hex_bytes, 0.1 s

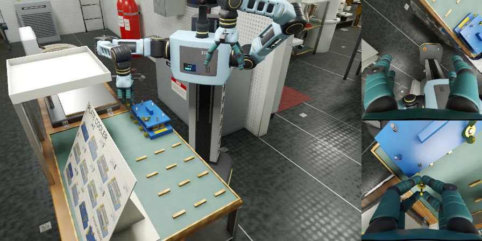R -254 586 1024, -1 100 -1, -5 -2 -100, 0, tips 19 -8 130, 19 7 131, -19 7 131, -19 -8 131. L 160 369 926, 0 100 0, -94 0 33, 112, tips 19 66 131, 19 -66 131, -19 -66 131, -19 66 131. Base. Camera 710, -1 56 83, 100 2 0

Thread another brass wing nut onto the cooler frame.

9137D181581480A744FFF800800800800800800800800800800800800800800800800800800000800800800800800800800800800800800800800800800
